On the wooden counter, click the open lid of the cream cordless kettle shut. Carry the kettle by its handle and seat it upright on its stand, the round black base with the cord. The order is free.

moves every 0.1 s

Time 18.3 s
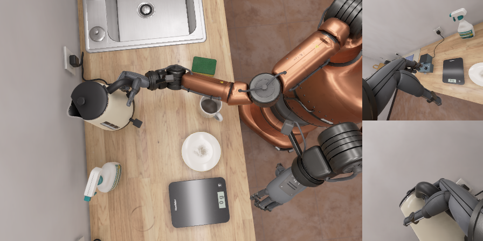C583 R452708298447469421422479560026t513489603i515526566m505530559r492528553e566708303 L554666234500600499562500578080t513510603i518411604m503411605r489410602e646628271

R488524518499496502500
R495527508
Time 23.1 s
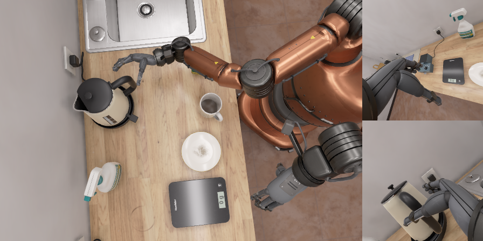C583 R457730319447500415415500553080t513489603i518588605m503590606r490590602e560700308 L555666234500600499562500578080t513510603i518411604m503411605r489410602e646628271

R517459526e493454502
R513456519e496454503
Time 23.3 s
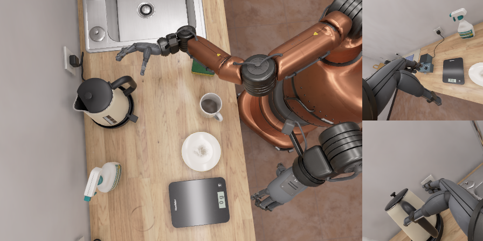C583 R461722325447500415415500553080t513490603i518588605m503590606r490590602e559690308 L555666234500600499562500578080t513510603i518411604m503411605r489410602e646628271

R509463514e498462504
R506473509e499470505
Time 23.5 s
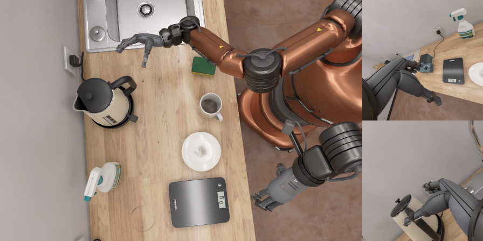C583 R463713328447500415415500553080t513490603i518588605m503590606r490590602e558682309 L555666234500600499562500578080t513510603i518411604m503411605r489410602e646628271

R504486505e500483503
hold
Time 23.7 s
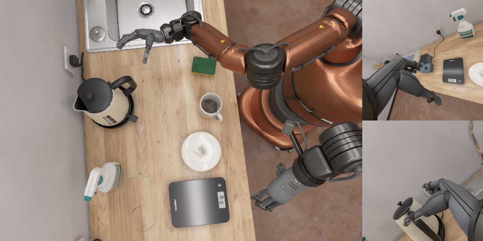C583 R464710330447500415415500553080t513490603i518588605m503590606r490590602e558677309 L555666234500600499562500578080t513510603i518411604m503411605r489410602e646628271

hold
hold
hold
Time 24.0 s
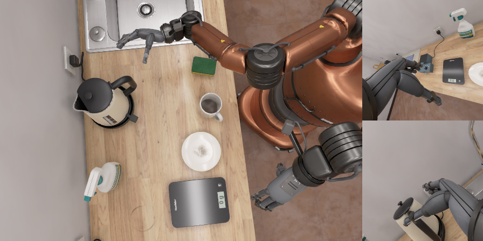C583 R464710330447500415415500553080t513490603i518588605m503590606r490590602e558677309 L555666234500600499562500578080t513510603i518411604m503411605r489410602e646628271

hold
R499500500
hold
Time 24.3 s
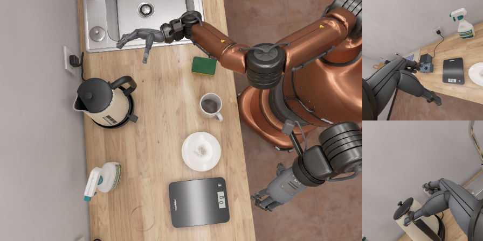C583 R464710330447500415415500553080t513490603i518588605m503590606r490590602e558677310 L555666234500600499562500578080t513510603i518411604m503411605r489410602e646628271

hold
R500500500
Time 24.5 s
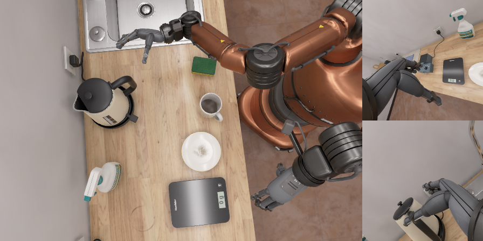C583 R464710330447500415415500553080t513490603i518588605m503590606r490590602e558678310 L555666234500600499562500578080t513510603i518411604m503411605r489410602e646628271

hold
hold
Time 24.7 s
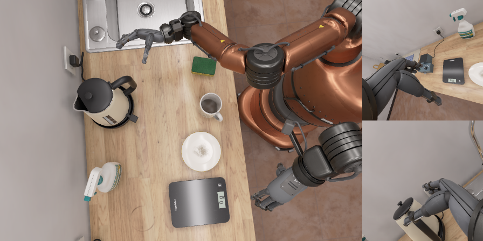C583 R463710330447500415415500553080t513490603i518588605m503590606r490590602e558678310 L555666234500600499562500578080t513510603i518411604m503411605r489410602e646628271

hold
hold
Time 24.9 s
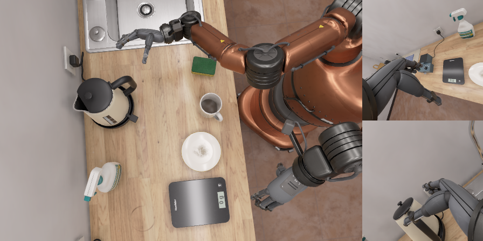C583 R463710330447500415415500553080t513490603i518588605m503590606r490590602e558678310 L555666234500600499562500578080t513510603i518411604m503411605r489410602e646628271

hold
hold
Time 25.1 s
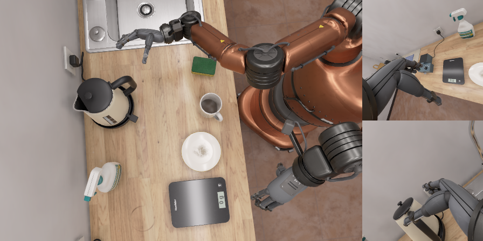C583 R463710330447500415415500553080t513490603i518588605m503590606r490590602e558678310 L555666234500600499562500578080t513510603i518411604m503411605r489410602e646628271

done
